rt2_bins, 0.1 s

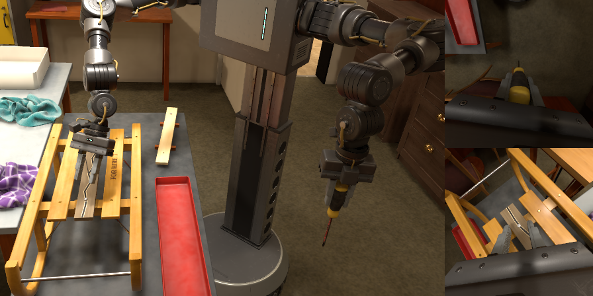R 707 -110 994, 53 19 -82, 33 -94 -1, 34. L 502 528 1136, 0 0 -100, -53 85 0, 29. Base. Camera 1308 717 1744, -71 -45 -54, -58 81 8

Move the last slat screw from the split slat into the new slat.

0 131 130 128 128 127 131 175 128 128 128 128 128 128 254 128 128 128
